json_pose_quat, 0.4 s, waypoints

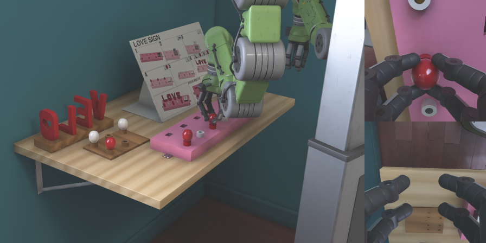R 405 -409 174, 0 0 -100, -35 94 0, 30, tips 18 -23 146, 18 23 147, -18 23 146, -18 -23 147. L 392 8 73, 0 0 -100, 98 19 0, 11, tips 19 14 146, 18 -14 146, -18 -5 146, -18 8 146. Base. Camera -723 1113 732, 69 -60 -40, -64 -76 4
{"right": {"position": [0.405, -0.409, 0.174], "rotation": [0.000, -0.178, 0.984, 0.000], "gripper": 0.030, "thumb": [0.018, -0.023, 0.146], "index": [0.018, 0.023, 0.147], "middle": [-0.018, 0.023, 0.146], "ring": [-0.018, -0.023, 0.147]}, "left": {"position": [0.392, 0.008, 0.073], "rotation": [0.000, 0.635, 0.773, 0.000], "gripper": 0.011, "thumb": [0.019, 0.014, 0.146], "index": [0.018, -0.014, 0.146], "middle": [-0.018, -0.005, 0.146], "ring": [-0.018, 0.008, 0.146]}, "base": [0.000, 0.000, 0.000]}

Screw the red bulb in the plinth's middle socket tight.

{"right": {"position": [0.405, -0.408, 0.175], "index": [0.018, 0.022, 0.147], "ring": [-0.018, -0.024, 0.146]}, "left": {"position": [0.391, 0.012, 0.073], "rotation": [-0.002, 0.914, 0.406, 0.000], "gripper": 0.000, "thumb": [0.019, 0.009, 0.144], "index": [0.018, -0.005, 0.143], "middle": [-0.018, 0.004, 0.142], "ring": [-0.018, -0.002, 0.142]}}
